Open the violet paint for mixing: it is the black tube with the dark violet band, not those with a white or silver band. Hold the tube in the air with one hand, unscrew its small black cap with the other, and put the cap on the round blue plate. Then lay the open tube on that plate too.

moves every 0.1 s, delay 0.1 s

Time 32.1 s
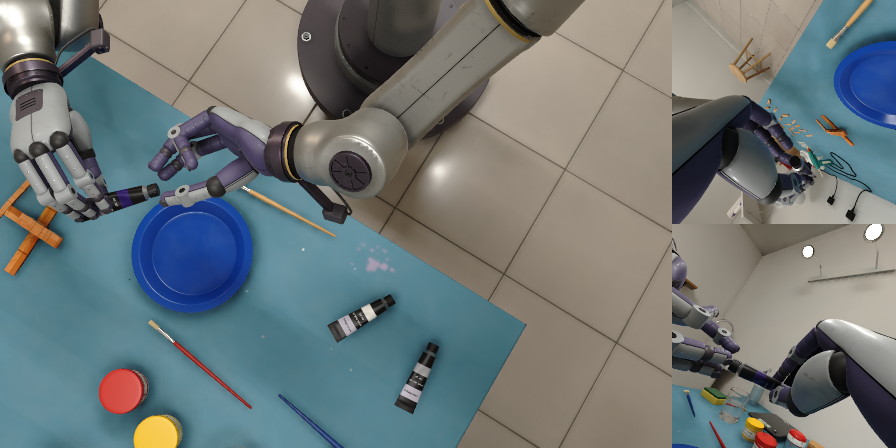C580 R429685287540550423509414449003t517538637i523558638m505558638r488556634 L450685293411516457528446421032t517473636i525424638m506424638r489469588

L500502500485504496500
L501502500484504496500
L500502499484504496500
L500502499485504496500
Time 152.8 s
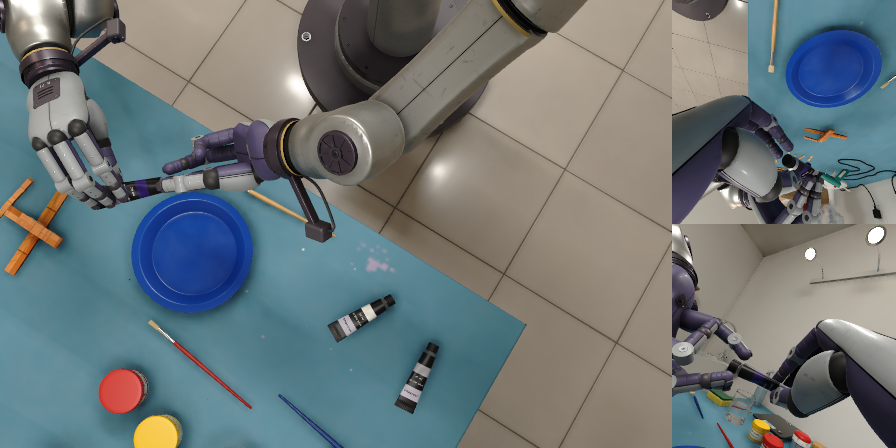C580 R434685290540550423509414449003t516538637i523557638m505557638r488554633 L451687294403507479504411455022t517468637i524430638m505429637r489470588

Lt500496500i500505500m500504500
Li500505500m500504500
Lt500496500i499505500m500504500
Lt500496500i500501500m500504500
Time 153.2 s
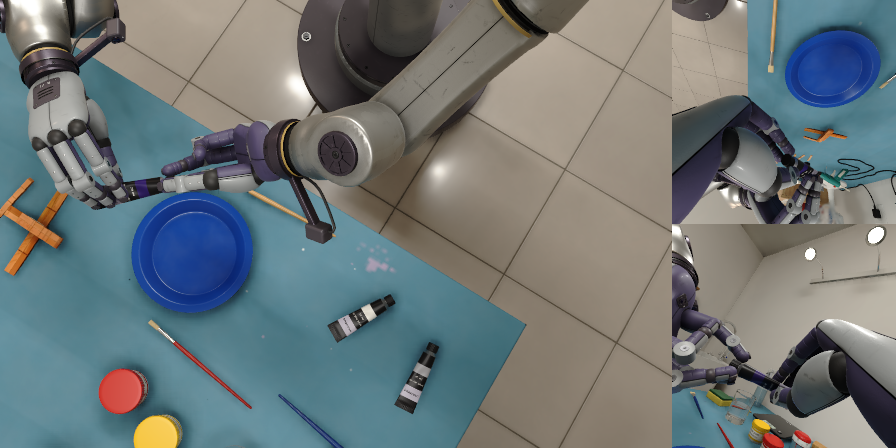C580 R434685290540550423509414449002t516538637i523557638m505557638r488554633 L450686294403507479504411455013t517464637i524435638m506434637r489470588

Lt500501500m500504500
Rt501526490 Lm500504500
Lm500504500
Lm500504501
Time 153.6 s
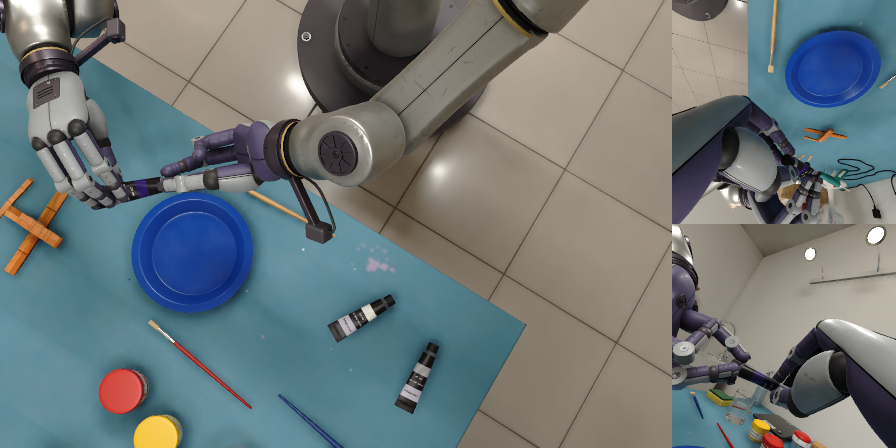C580 R434685290540550423509414449002t516538637i523557638m505557638r488554633 L450687294403507479504411455011t517464637i524435638m505439637r489470588

Lm500504500
Lt500495499i500504499m500501499
Lt500490497i500506498m500502497r500501496
Lt501490497r500502495
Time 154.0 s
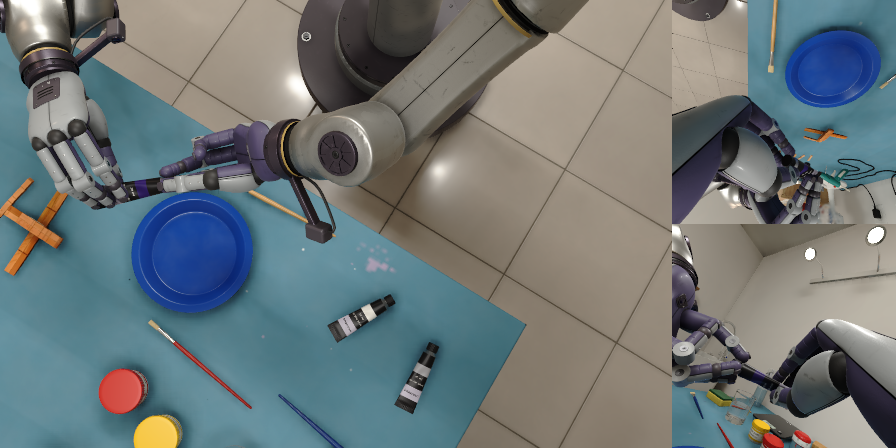C580 R434685290540550423509414449002t516538637i523557638m506557638r488554633 L450687294403507479504411455008t517463637i524436638m505441637r489470587

Lt501489497i499506498m500504498r500501495
Lt501489497i499508498m500505498r500501495
Li499508497r500501495
Lt501489497r500501495
Lr500501495
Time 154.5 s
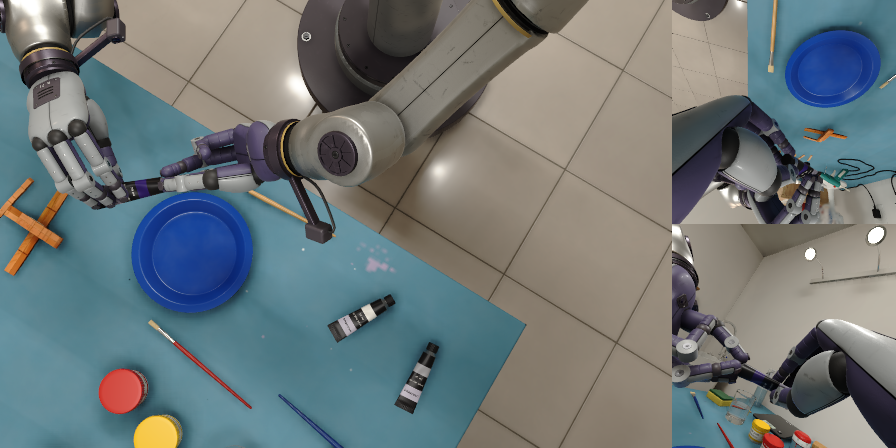C580 R434685290540550423509414449002t516538637i523557638m506557638r488554633 L450687294403507479504411455006t517462636i524436638m506442637r489472580

Lt501488496r500501495
Lr500501495
Lt501487496i499508497r500500496
Li499509497r500500497
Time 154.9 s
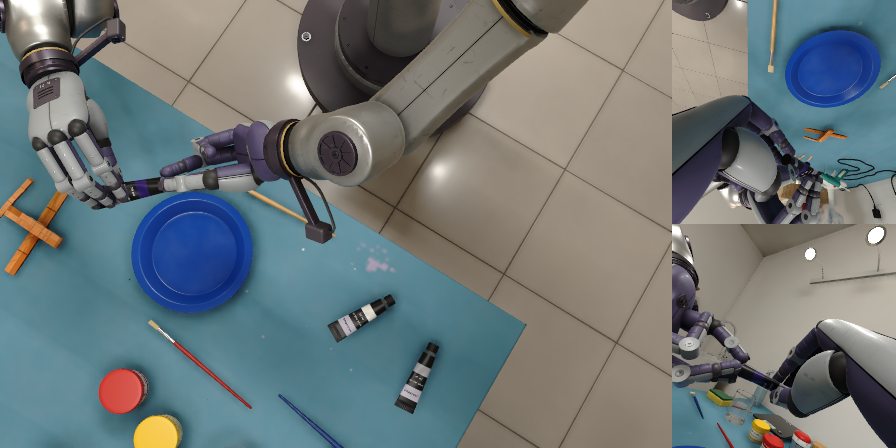C580 R434685290540550423509414449002t516538637i523557638m505557638r488554633 L450686294403507479504411455006t517462636i524436638m506442637r489473572

Lr500499497
Lt501487496
Lt501486496i499510497m500505498
hold
Rt502526490
L500501499502500500500t502485495m500505497
L501501498505500501500i499511496
L501502498516499504500t502484495
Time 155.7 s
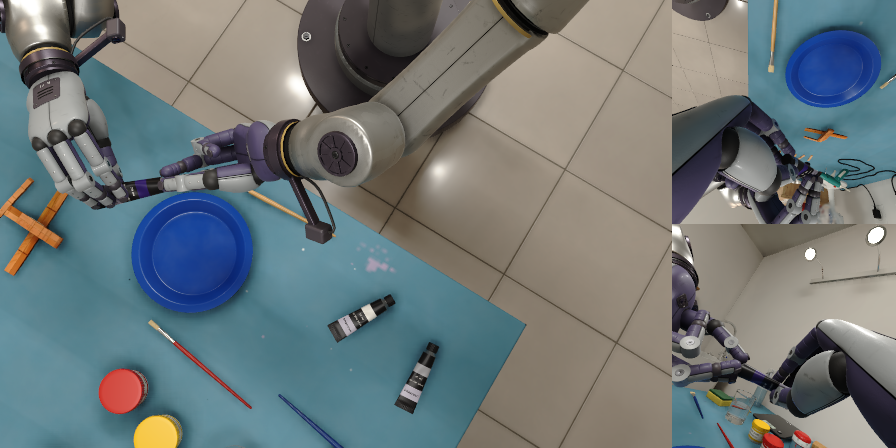C580 R434685290540550423509414449003t516538637i523557638m506557638r488554633 L450687294402507479504412453006t516462636i524436638m505442637r489472570

L500502499532498507500t502484494m500506497
L500502500532498507500
L501501500517499504500
hold
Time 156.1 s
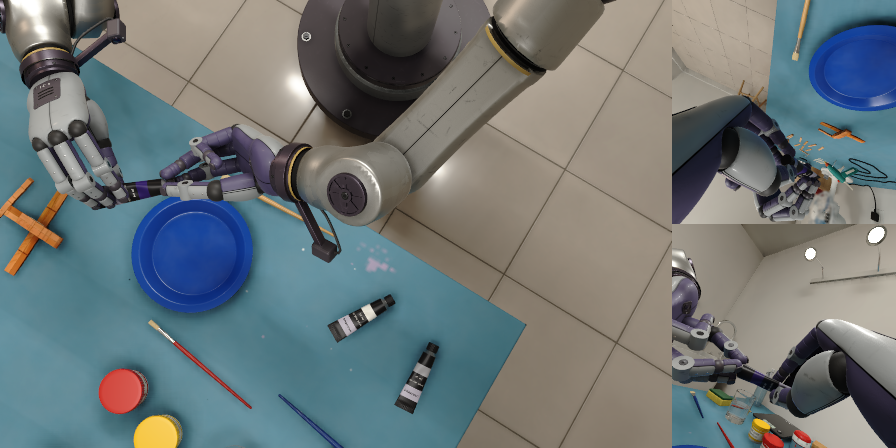C580 R434685290540550423509414449002t516538637i523557638m505557638r488554633 L451687294402507479511435424006t514461636i523437638m505441637r489472570

L500500500t506484495
hold
L500500500502500500500t507477491i499513494m500511494
L500499500506500501500t507475490i499514494
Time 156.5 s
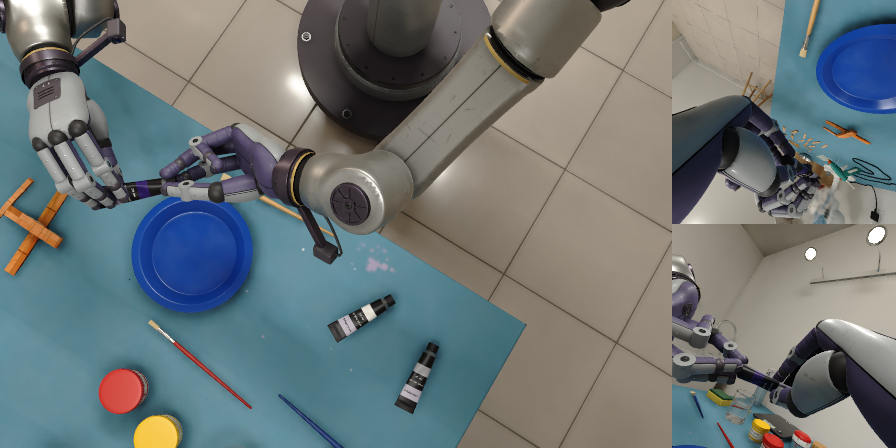C580 R434685290540550423509414449002t516538637i523557638m506557638r488554633 L451687294402507479512437423006t514461636i523437638m505441637r489472570

L500500501509499502500t507474490i499515494m500512494
L500501501512499503500
Rr501494497 L500501500511499503500
hold
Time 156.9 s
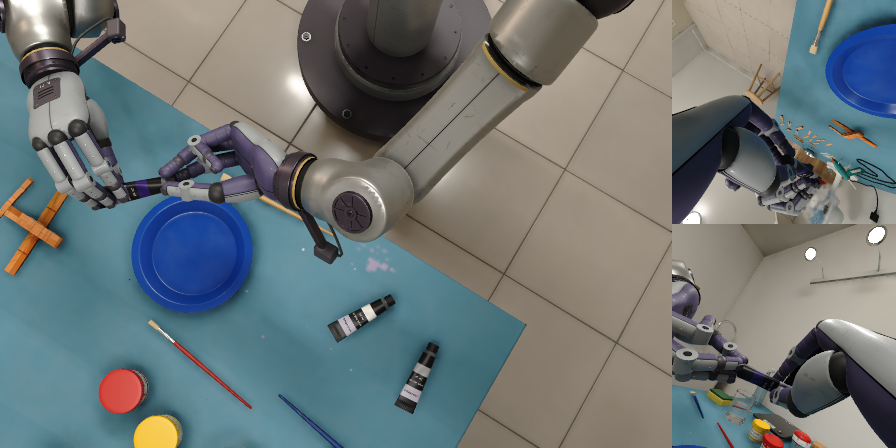C580 R434685290540550423509414449002t516538637i523558638m505557638r488555633 L450687294402507479514449415005t514461636i523438638m505441638r489472570

hold
Lt509474490m500513493
hold
L500499501502500500500
L499497504506499501500t510474490
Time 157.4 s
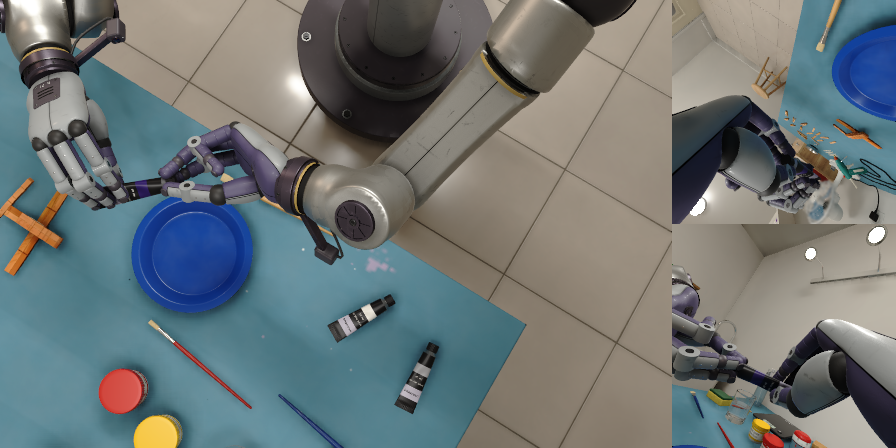C580 R434685290540550423509414449002t516539637i523558638m506557638r488555633 L450687294402507479515452414004t514461636i523437638m506442637r489472570

L499496504509499502500
L500497503511499503500i499516493m500509495
Rr501492496 L500500501509500502500i498519492m500501499
Lt509476490i498521491m500495503
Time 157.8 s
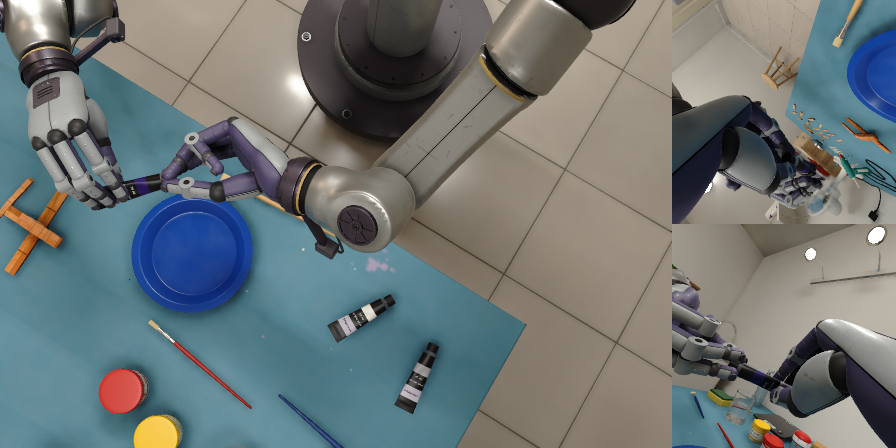C580 R434685290541550423509414449002t516539637i523558638m506558638r488556634 L450686295402507479517464408000t515458636i524435638m506451632r489472570

hold
hold
hold
L500503499504499501500t510477490i498521492m500495504
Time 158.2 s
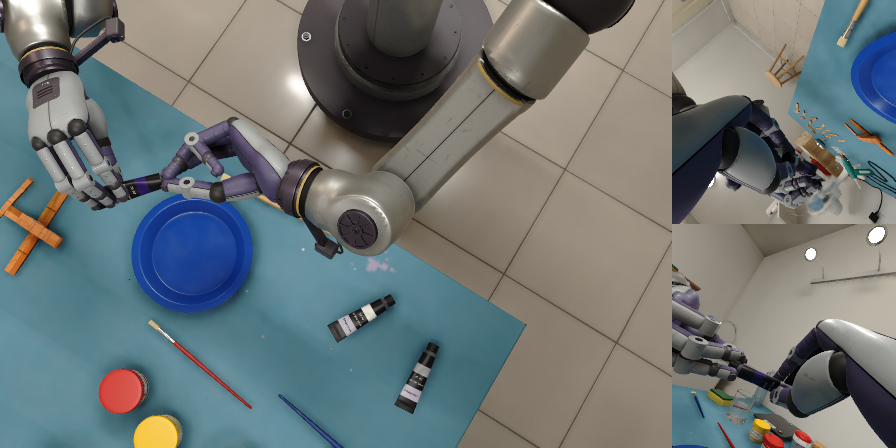C580 R434685290541550424509414449002t516539637i523558638m506558638r488556634 L450686295402507479517465408000t515458636i524435639m505451633r489472570

L501506498508499502500
L501506499510499503500i498522491m500494504
L500503500511499503500
Rt503525491i499483492r501490495 Lm500498501
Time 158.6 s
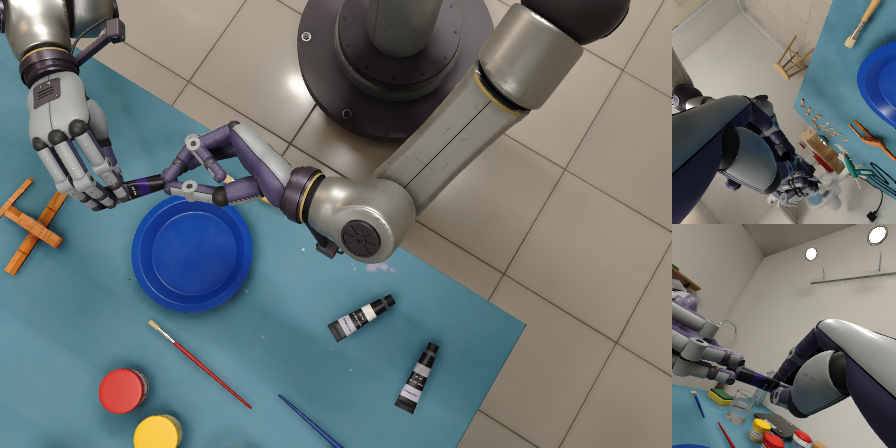C580 R434686290540550423510414449003t515538637i523557638m506558638r488556634 L450687295402507479519478404000t516457635i524433639m506448635r489472570

Li498521491
L500501501501500500500
Lm500495503
hold
L500500500t507484494i499517494m500496502
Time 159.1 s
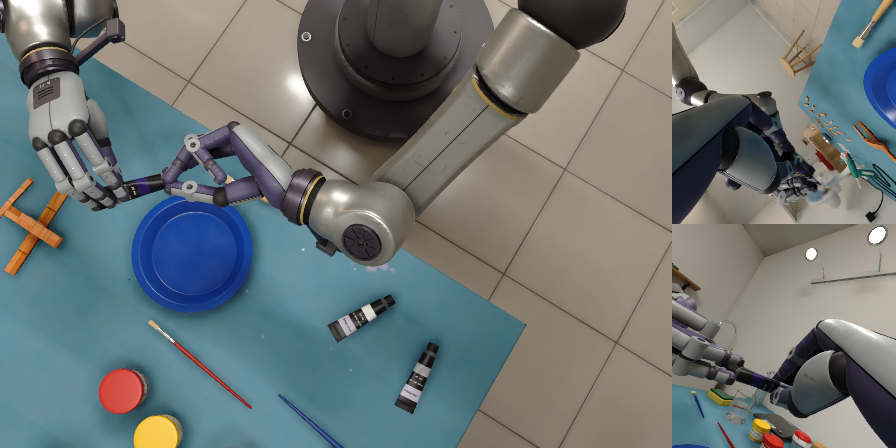C580 R434685290540550423510414449003t515538637i523556638m505558638r488556634 L450688295403507479519480404000t516457635i524433639m506449634r489472570

L501498499t503495498i499506498m500499500
L501496498t500501500i500499500
L501495498t500501500i500499500m500499500
Rt504526490r501490495 L501496498t500502500i500499500m500498500
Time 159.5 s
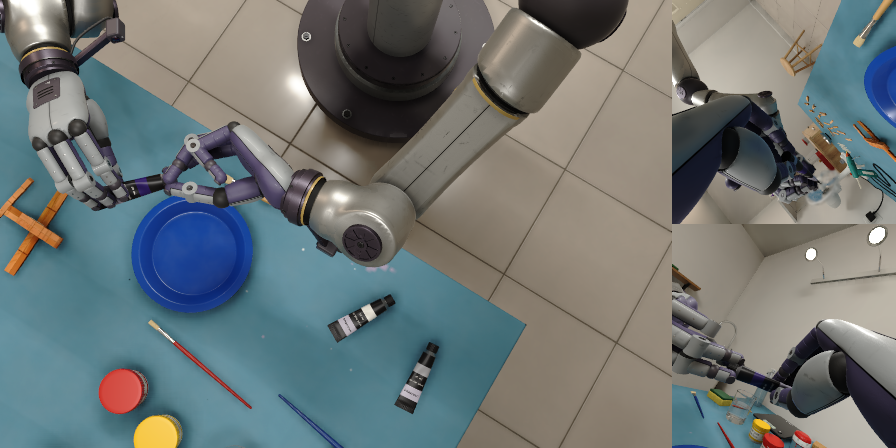C580 R434685290540550423509414449003t516538637i523557638m505557638r488555633 L451687294403507479519480404002t515459635i524432639m506449634r489472570

L501499499t501502500i500498500m500497501
L502502500499500500500t501505500i500495499m500491501r500500503
L501502501495501499500t501511501i501494499m500485502r500499510
L500501502488501497500i500497499m500484502r500499512
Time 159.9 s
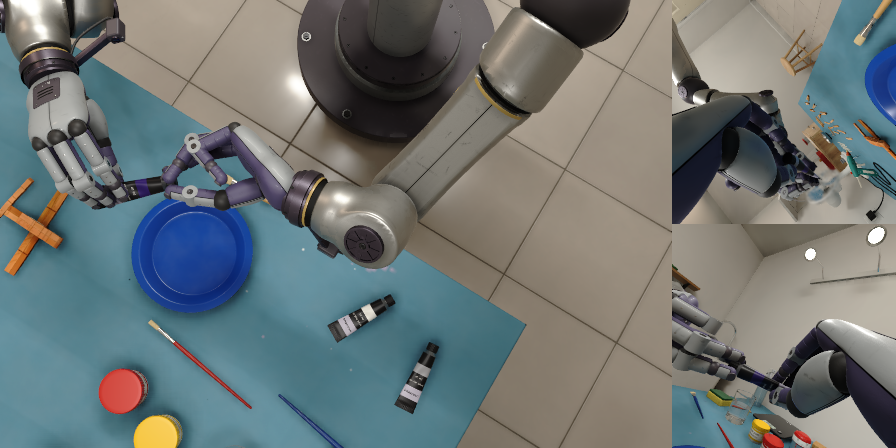C580 R434685290540550423509414449003t516537637i523556638m506557637r488553633 L451686294402507479519479404011t516463635i524428639m506443635r489472572

L499500501472502494500t501505501m500480502r500498511
L499500500456503491500i500501500m500491502r500498508
L498499499447503488500m500498501r500498505
L499499499450503488500i500501500r500499503
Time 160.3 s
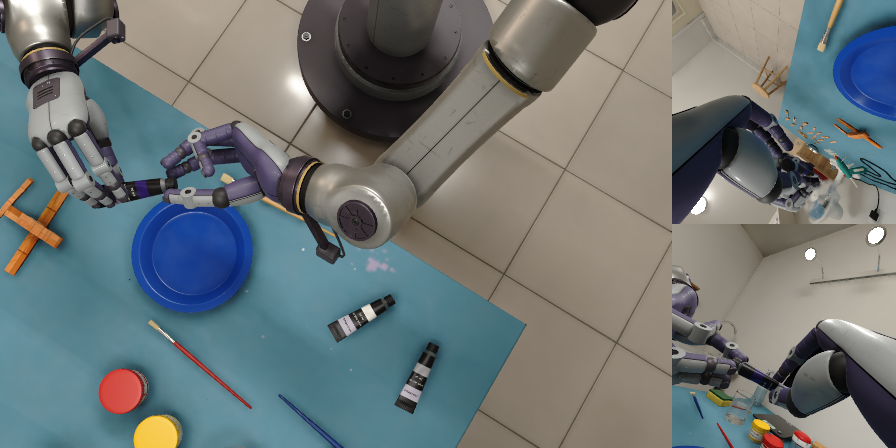C580 R434685290540550423509414449002t517538637i523557638m505556637r488551632 L451687294402506479512435425028t517470637i524426638m505424637r489470585

L500499500469502492500r500500502
Lm500501500
L500500500499500499500r500500501
Rt502526490m500499500r501495497
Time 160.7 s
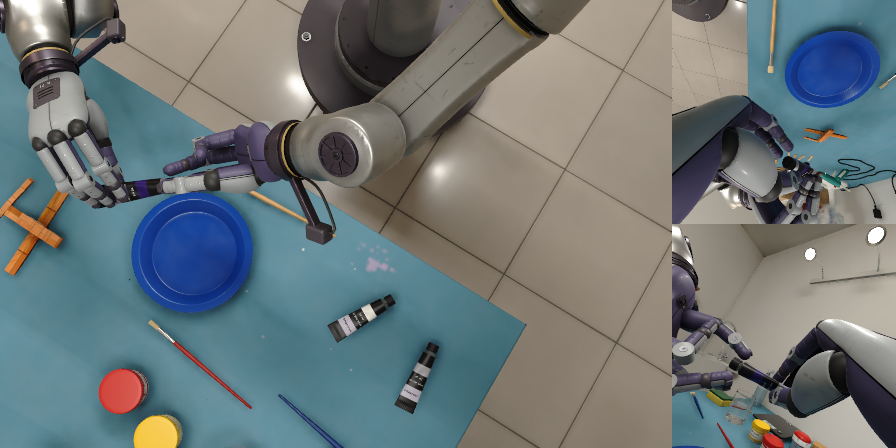C580 R434685290540550423509414449002t517538637i523557638m505556637r488551632 L451687294402507479503411455026t517470637i524427638m505427638r489470588

hold
Lt500498500i500504500m500502500
L499499499500502499500t500496500i499506500m500504500
L500499498501504498500t500496500i499506500m500505500
